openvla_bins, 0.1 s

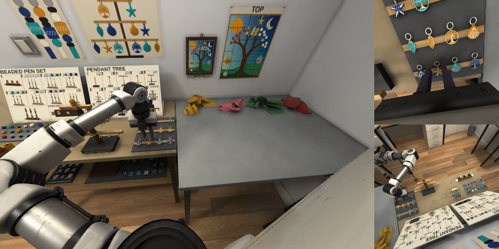R -188 50 602, -1 74 68, 100 -6 7, 24. Base. Camera 483, 0 -75 -66

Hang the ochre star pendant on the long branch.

129 128 129 126 128 128 56 128 128 128
